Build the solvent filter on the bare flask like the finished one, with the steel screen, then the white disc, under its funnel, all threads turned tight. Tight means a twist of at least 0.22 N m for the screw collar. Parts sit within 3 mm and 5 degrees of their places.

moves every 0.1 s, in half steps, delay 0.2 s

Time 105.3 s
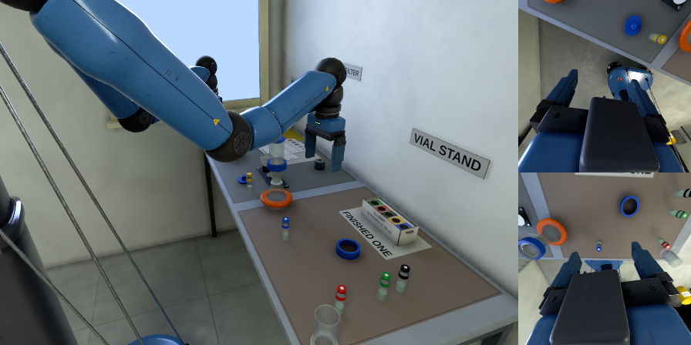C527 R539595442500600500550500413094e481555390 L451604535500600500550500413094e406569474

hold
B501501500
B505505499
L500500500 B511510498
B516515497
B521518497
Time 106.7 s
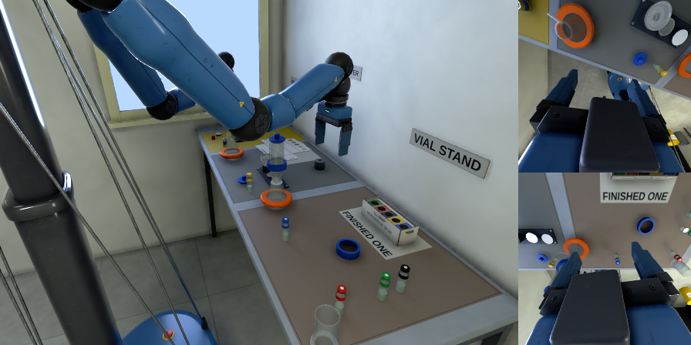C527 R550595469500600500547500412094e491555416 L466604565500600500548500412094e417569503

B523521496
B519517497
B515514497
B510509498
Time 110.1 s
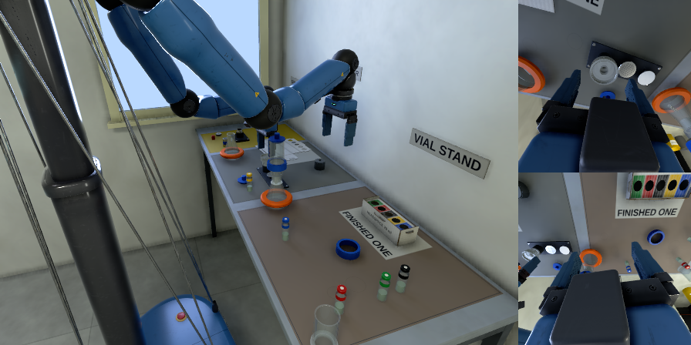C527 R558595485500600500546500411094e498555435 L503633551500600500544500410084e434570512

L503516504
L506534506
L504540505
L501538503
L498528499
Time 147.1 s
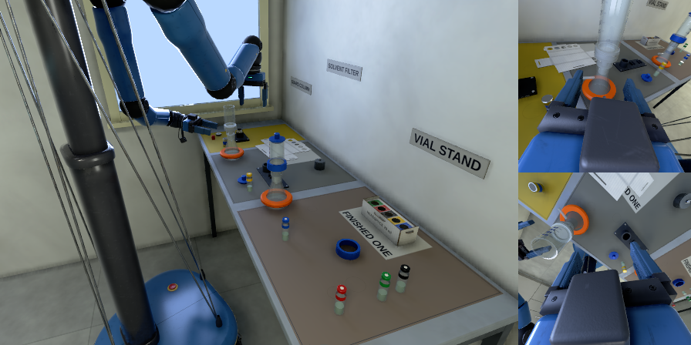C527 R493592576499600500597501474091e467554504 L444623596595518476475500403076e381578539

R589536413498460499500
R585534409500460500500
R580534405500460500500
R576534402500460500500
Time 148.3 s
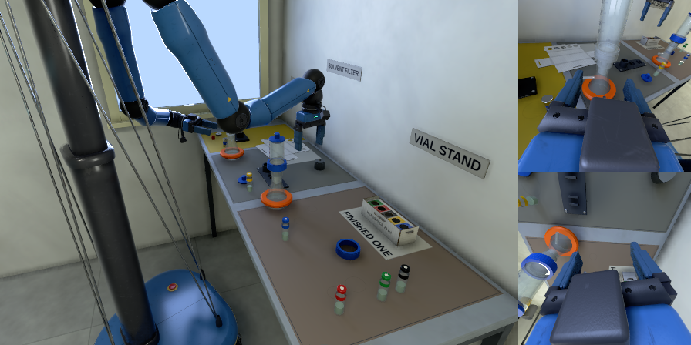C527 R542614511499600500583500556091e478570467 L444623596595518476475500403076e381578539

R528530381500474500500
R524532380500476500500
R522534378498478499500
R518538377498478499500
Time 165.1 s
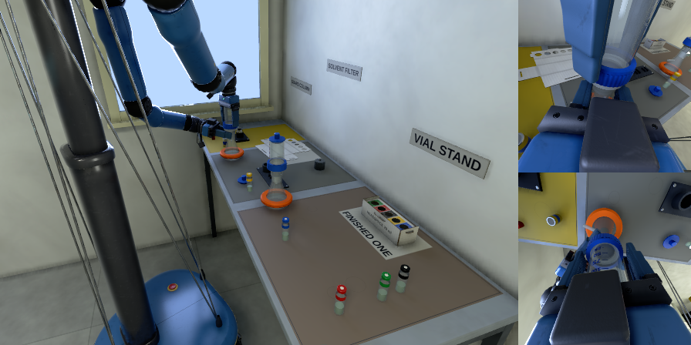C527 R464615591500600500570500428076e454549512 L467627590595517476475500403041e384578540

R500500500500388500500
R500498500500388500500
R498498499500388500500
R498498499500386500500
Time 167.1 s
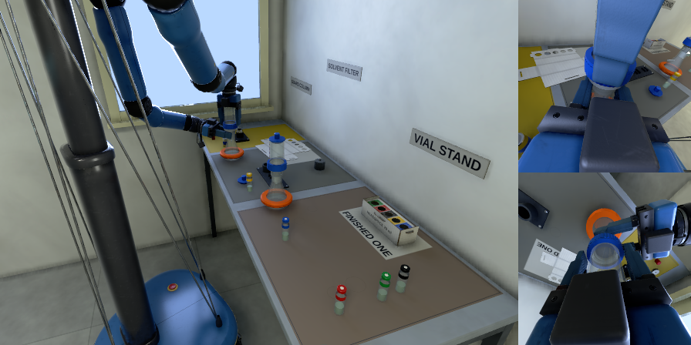C527 R464615591500600500407500536067e454549512 L467627590595517476475500403041e384578540

R501500498
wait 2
R501500498500532500500
R501500498500566500500
R501500498498590499500
R500500500498606499500
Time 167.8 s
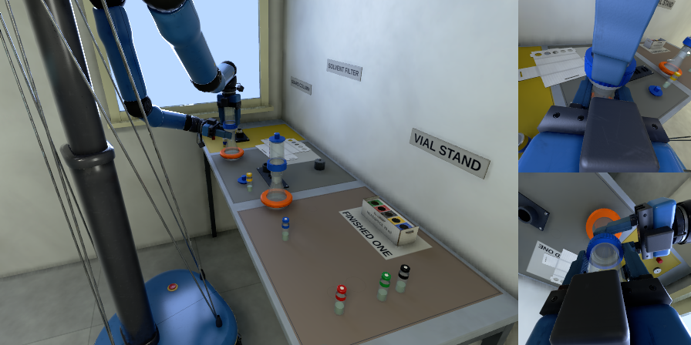C527 R464615591499600500411499545066e454549512 L467627590595518476475500403041e384578540

R501500498498612499500
R501500498500612500500
R501500498500612500500
R501500498498614499500
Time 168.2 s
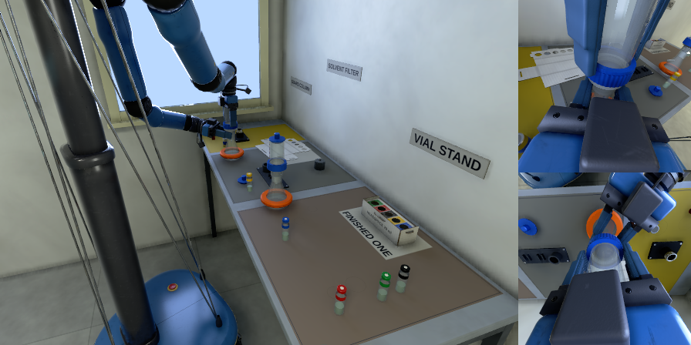C527 R464615591499600500466500594066e454549512 L467627590595517476475500403041e384578540

R501500498498614499500
R501500498498614499500
R501500498498612499500
R501500498498612499500
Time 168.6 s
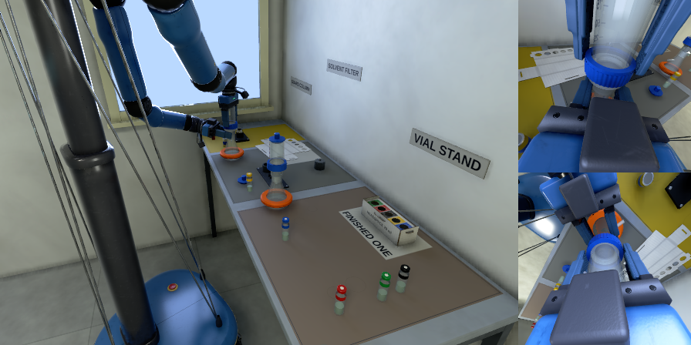C527 R464615591499600500549501587066e454549512 L467627590595518476475500403041e384578540

R500500497500614497500
R500500497500614497500
R500500497498612499500
R501500498498612499500
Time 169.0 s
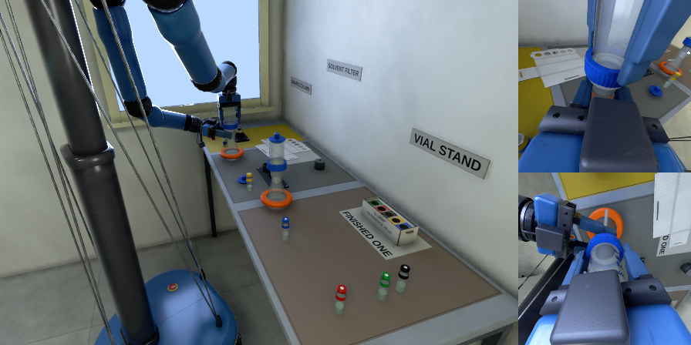C527 R464615591499600500598501520066e454549512 L467627590595517476475500403041e384578540

R500500497498612499500
R500500497498614499500
R500500497498614499500
R500500497498614499500
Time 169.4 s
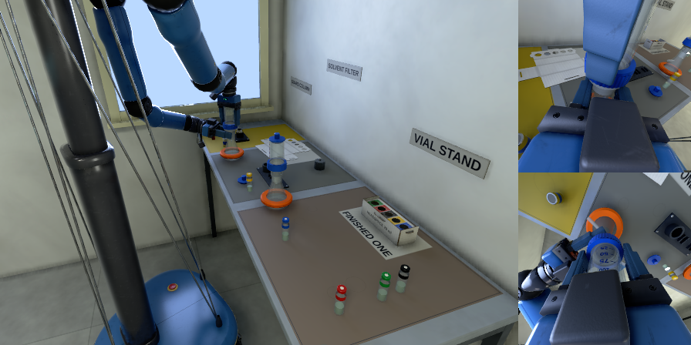C527 R464616591499600500580501440066e454549512 L467627590595517475475500403041e384578540

R500500497498614499500
R500500497498614499500
R500500497498612499500
R500500497499612502500
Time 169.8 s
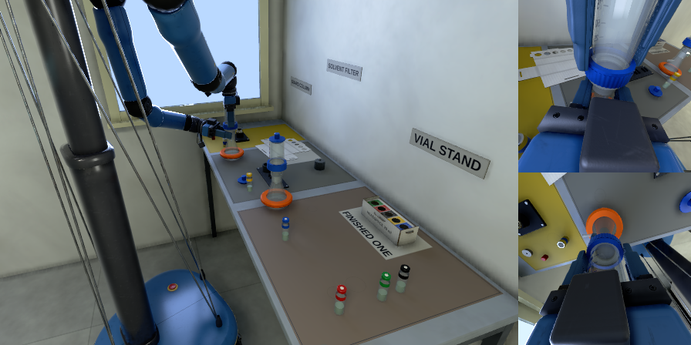C527 R464616591499600500506500400066e454549512 L467627590595517475475500403041e384578540

R500500497499614502500
R498500499498610499500
R498500499498598499500
R500500500500582500500
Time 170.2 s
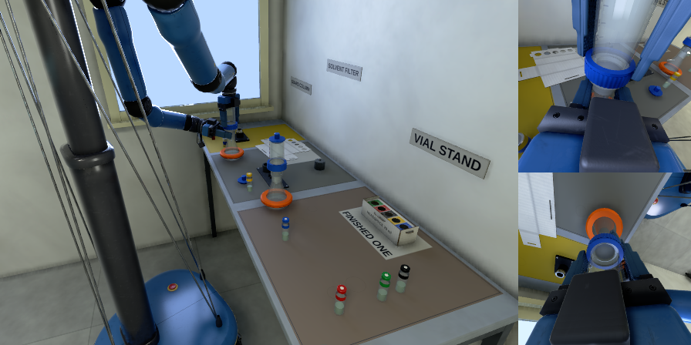C527 R464616591499600500429500430066e454549512 L467627590595518475475500403041e384578540

R501500498500558500500
R501500498500534500510
R500500500500514500500
hold
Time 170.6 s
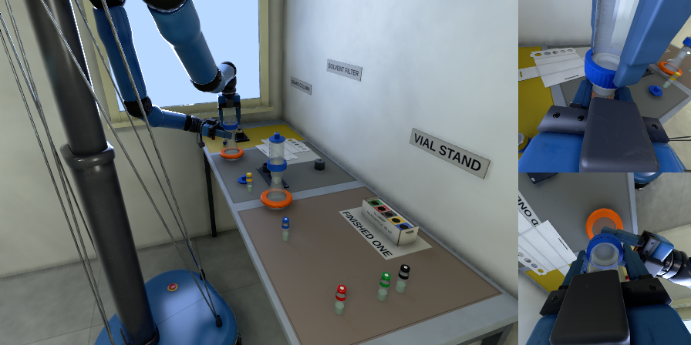C527 R464616591500600500401500483066e454549512 L467627590595518476475500403041e384578540

hold
hold
hold
R498498499500496500500
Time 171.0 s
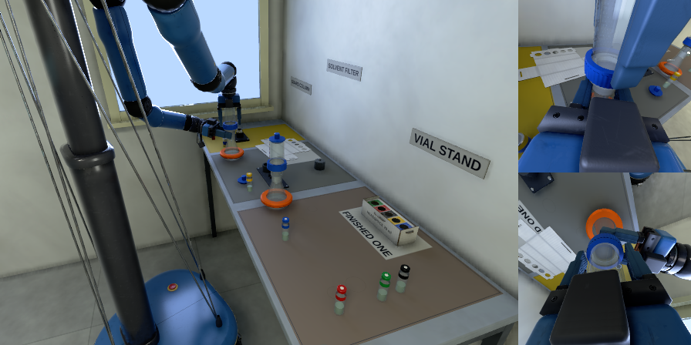C527 R464616591500600500401500490076e454549512 L467627590595518476475500403041e384578540

R498498499500470500500
R500498500500438500500
R500498500500410500500
R500498500502394501500
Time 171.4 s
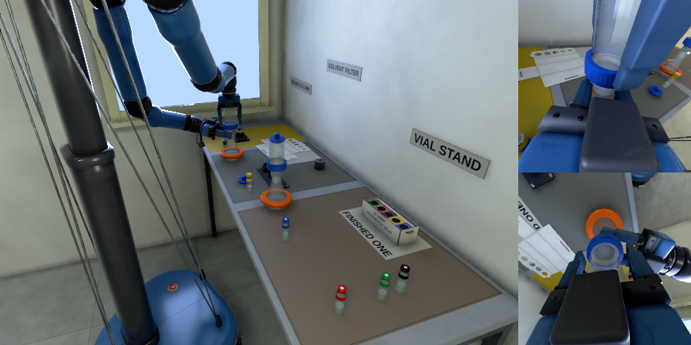C527 R464616591500600500402500480076e454549512 L467627590595517476475500403041e384578540

R498498499502388501500
R500500497500388500500
R500500497500388500500
R500498500500386500500
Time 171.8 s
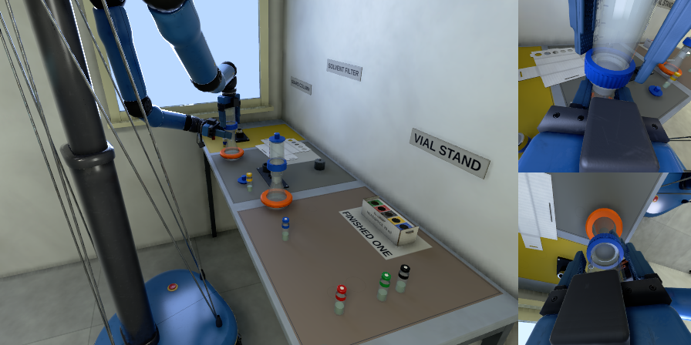C527 R464616591499600500442500419076e454549512 L467627590595517476475500403041e384578540

R500498500500386500500
R498498499500388500500
R498500499502388501500
R500500500502388501500
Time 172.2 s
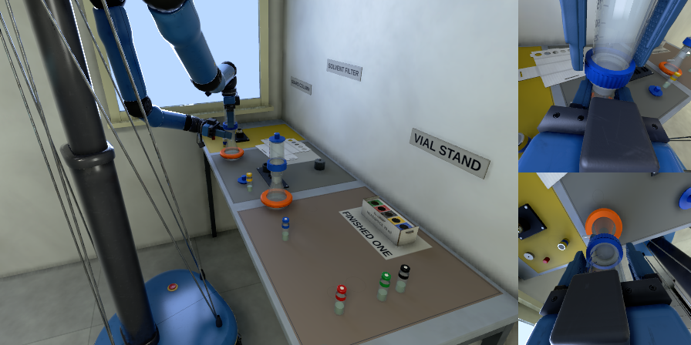C527 R464616591500600500524500403076e454549512 L467627590595517476475500403041e384578540

R501498498501386498500
R500498500501386498500
R498500499500388500500
R498500499500388500500
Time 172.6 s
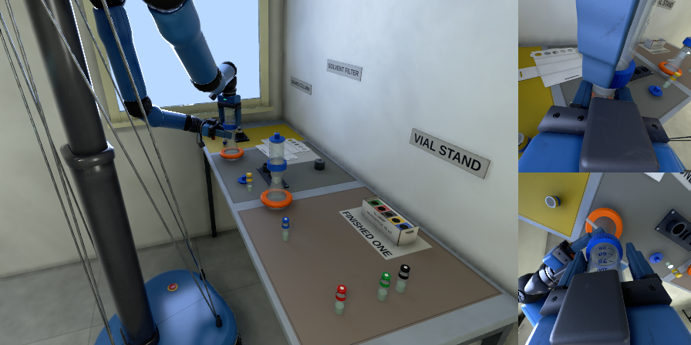C527 R464616591500600500589500454076e454549512 L467627590595517476475500403041e384578540

R498498499500386500500
R500498500500386500500
R500498500500388500500
R501500498500388500500
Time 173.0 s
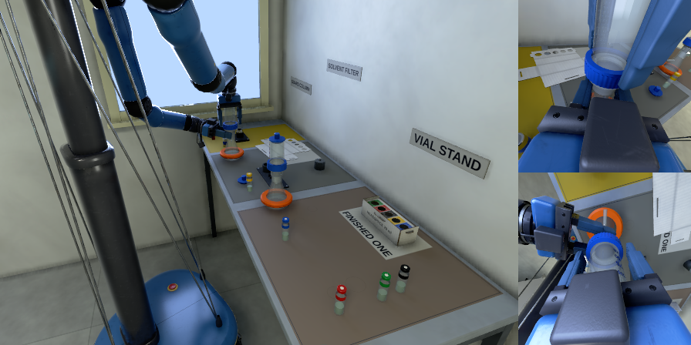C527 R464616591500600500593500537076e454549512 L467627590595517476475500403041e384578540

R498498499501386498500
R498498499501386498500
R498500499500388500500
R501500498500388500500
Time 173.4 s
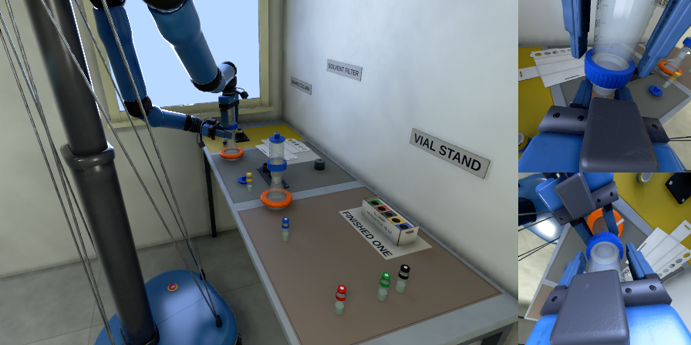C527 R464616591500600500533500594076e454549512 L467627590595517476475500403041e384578540

R500498500500386500500
R498498499500390500500
R498498499502402501500
R500500500502418501500
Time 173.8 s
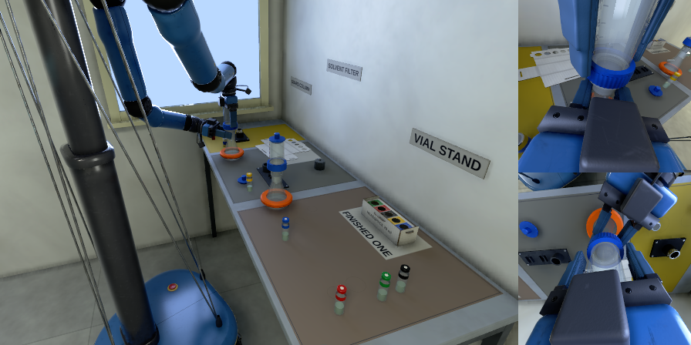C527 R464616591500600500450500587076e454549512 L467627590595517476475500403041e384578540

R501500498500444500500
R500498500500468500482
R498498499500486500500
R498500499500496500500
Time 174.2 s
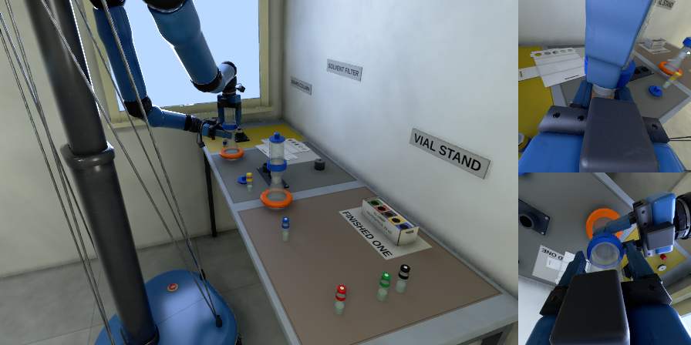C527 R464616591499600500409500542076e454549512 L467627590595517476475500403041e384578540

hold
hold
hold
R501500498500532500500
R501500498500566500490
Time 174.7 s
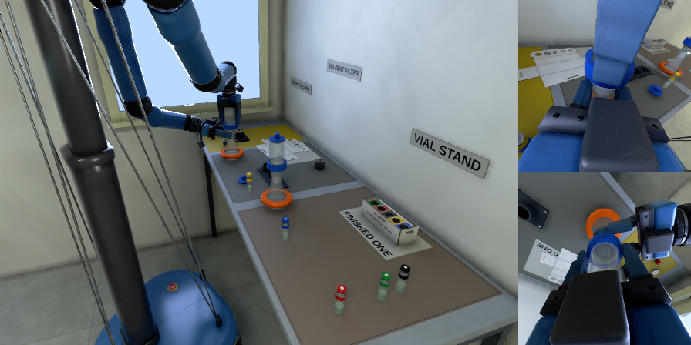C527 R464615591499600500407499536066e454549512 L467627590595517476475500403041e384578540

R501500498498590499500
R501500498498604499500
R501500498498612499500
R501500498498614499500
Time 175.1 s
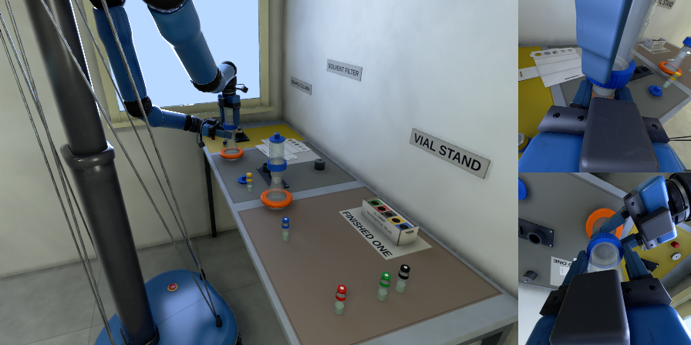C527 R464615591499600500430499572066e454549512 L467627590595518476475500403041e384578540

R501500498498612499500
R501500498498612499500
R501500498498614499500
R501500498498614499500
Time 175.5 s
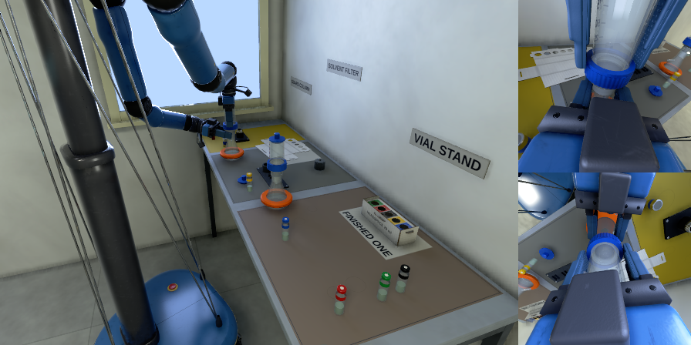C527 R464616591499600500507500600066e454549512 L467627590595518475475500403041e384578540

R501500498498612499500
R501500498500612500500
R501500498500614500500
R500500497498614499500
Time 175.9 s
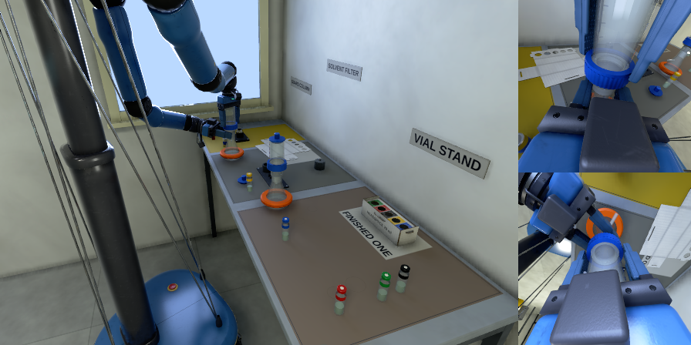C527 R464616591499600500580501560066e454549512 L467627590595518476475500403041e384578540

R500500497498614499500
R500500497498614499500
R500500497498612499500
R500500497498612499500
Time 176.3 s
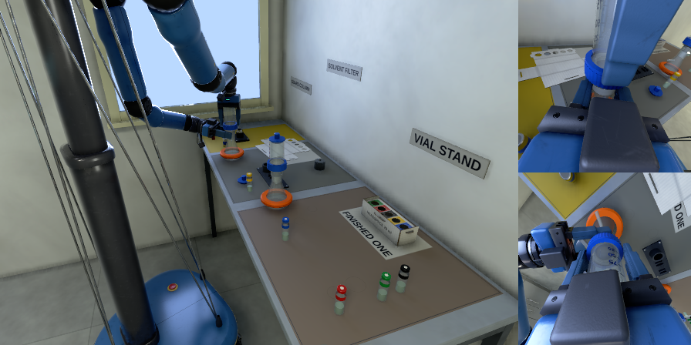C527 R464616591499600500598501478066e454549512 L467627590595517476475500403041e384578540

R500500497498614499500
R500500497498614499500
R500500497498612499500
R500500497498612499500
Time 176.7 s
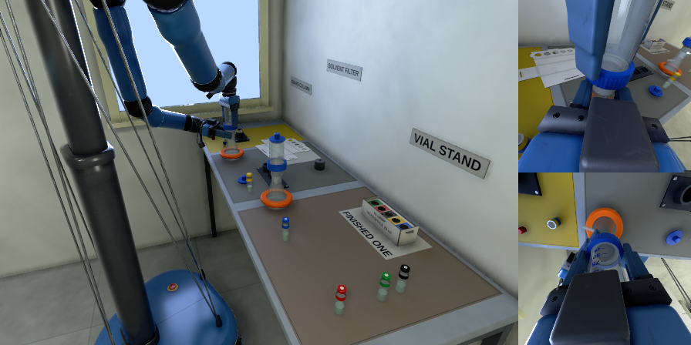C527 R464616591499600500547500412066e454549512 L467627590595517475475500403041e384578540

R500500497498614499500
R500500497500614500500
R500500497500612500500
R500500500499610502500
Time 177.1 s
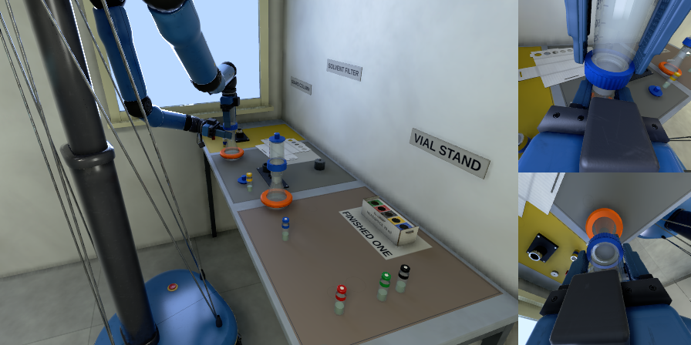C527 R464616591500600500464500407066e454549512 L467627590595517475475500403041e384578540

R500500500499600502500
R500500500500584500500
R500500500500556500500
R500500500500532500511
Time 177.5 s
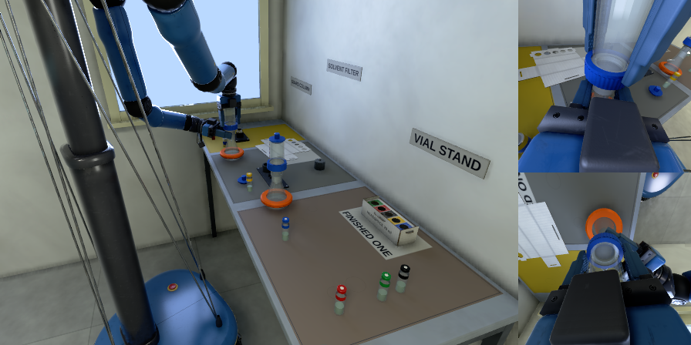C527 R464616591499600500408499461066e454549512 L467627590595518476475500403041e384578540

R500500500500514500500
hold
hold
hold
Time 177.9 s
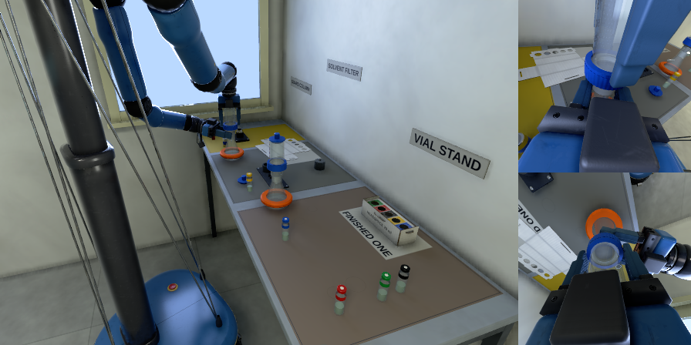C527 R464616591499600500401499490066e454549512 L467627590595518476475500403041e384578540

hold
R498498499500496500500
R498498499500468500500
R498498499501436498500
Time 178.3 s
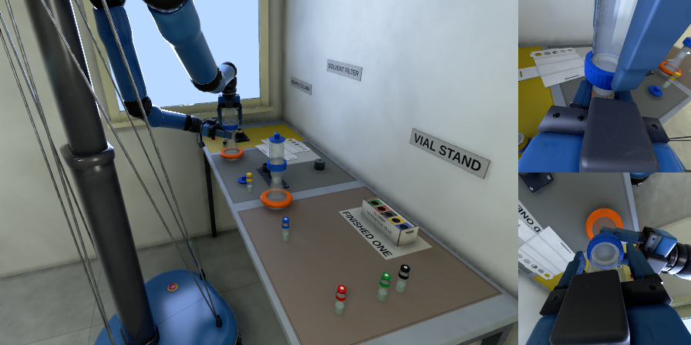C527 R464616591499600500401499490077e454549512 L466627590595517476475500403041e384578540

R500500500501410498500
R501500498500394500500
R501498498500386500500
R498498499500384500500 L500498500
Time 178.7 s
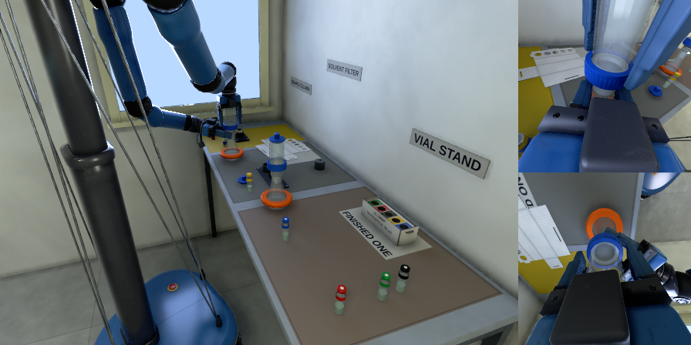C527 R464616591500600500414500449077e454549512 L466627590595517476475500403041e384578540

R498500499500386500500
R500500500500386500500
R500500500500384500500
R500498500500386500500
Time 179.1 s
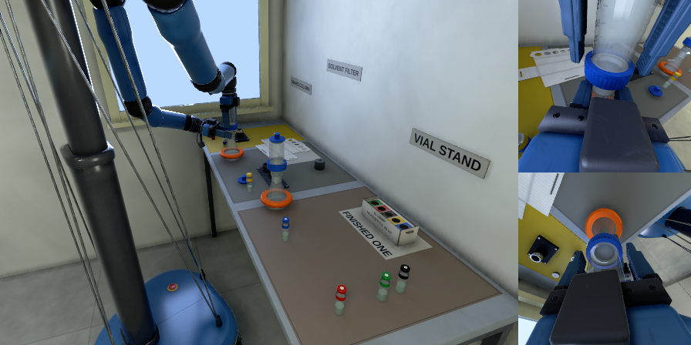C527 R464616591500600500483500401077e454549512 L467627590595518476475500403041e384578540

R498498499500400500500
R498498499500416500500
R498500499500442500500
R500500500500468500482
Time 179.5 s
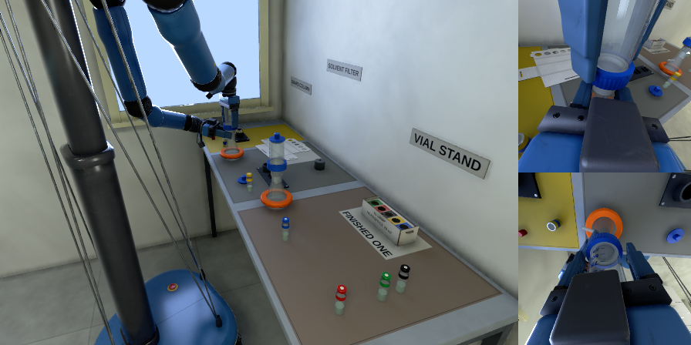C527 R464616591500600500561500421077e454549512 L467627590595518476475500403041e384578540

R500500500500486500500
hold
hold
hold
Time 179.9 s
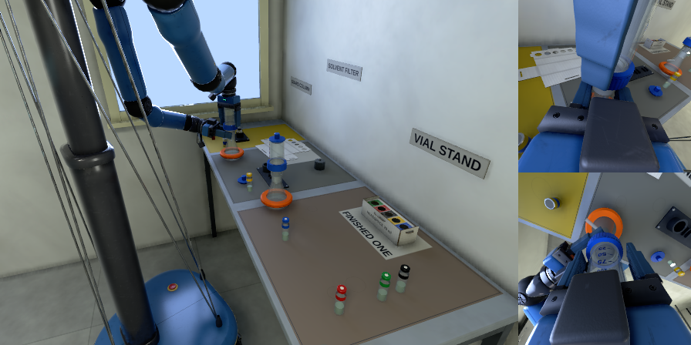C527 R464616591500600500582500442077e454549512 L467627590595518476475500403041e384578540

R501498498
R501498498500504500500
R501498498500528500500
R501498498500556500490
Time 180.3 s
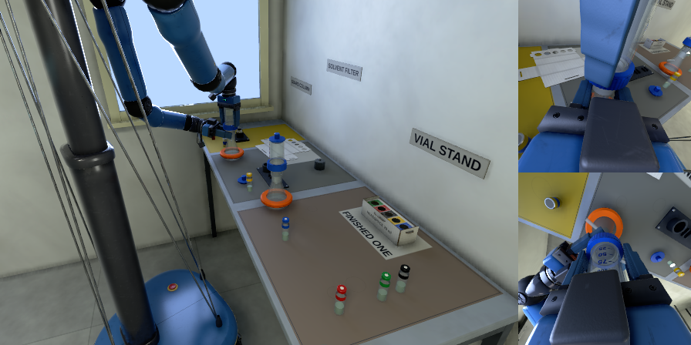C527 R464616591500600500582500442066e454549512 L467627590595518475475500403041e384578540

R500498500500578500500
R500498500500592500500
R500498500500600500500
R501500498500600500500
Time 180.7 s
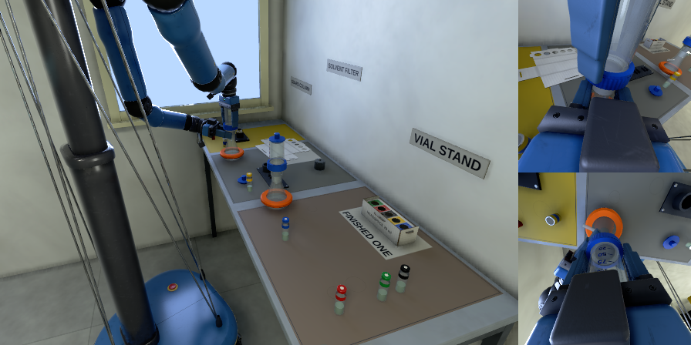C527 R464616591499600500555500417066e454549512 L467627590595518475475500403041e384578540

R501500498498600499500
R501500498500598497500
R500500497500582497500
R501500498500564497500
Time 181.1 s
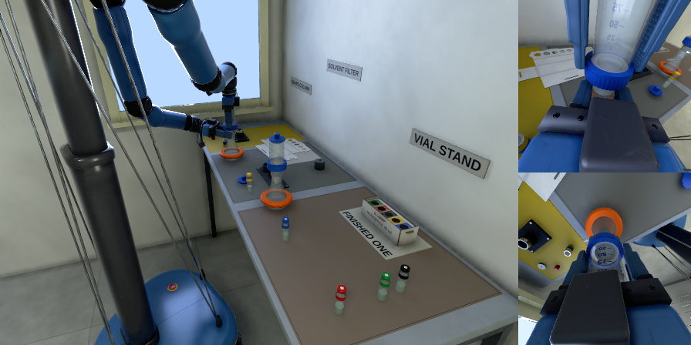C527 R464616591499600500484500401066e454549512 L467627590595518475475500403041e384578541

R501500498500556500500
R500500497500550500500
R500500497500544500500
R500500497500538500500
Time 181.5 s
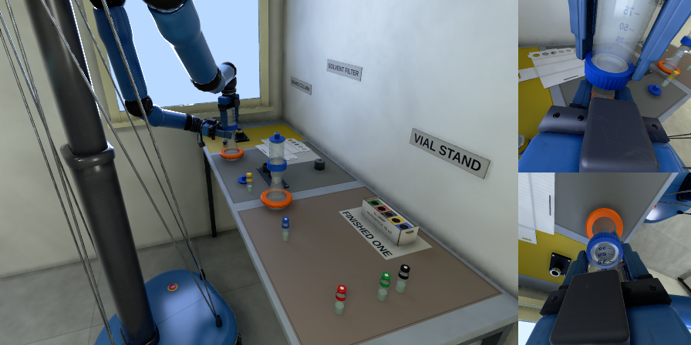C527 R464616591499600500439500421066e454549512 L466627590595517474473500404042e384578541

R498500499500530500500
R498500499498522499500 L500498503500496500490
R498500499500516500500
hold
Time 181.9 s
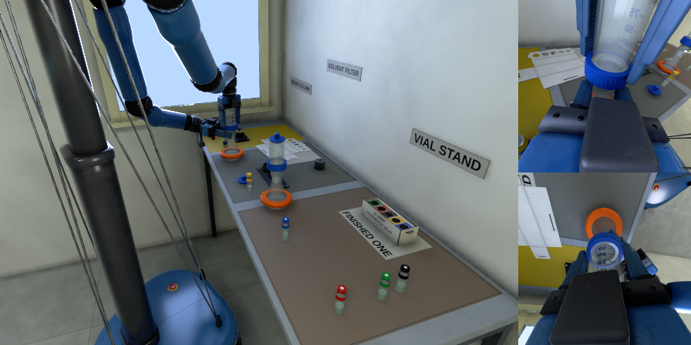C527 R464616591499600500421499439066e454549512 L466627590595517473472500404041e384578542

R500500497500506500500
hold
hold
hold
R500500500500506500511 L500498503499494502536
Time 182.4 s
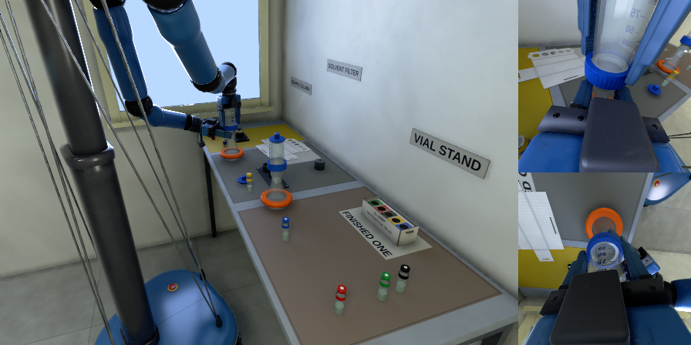C527 R464616591500600500418500442066e454549512 L466627590595517473473501404040e384578541

hold
hold
R500500497 L500498500
hold
hold
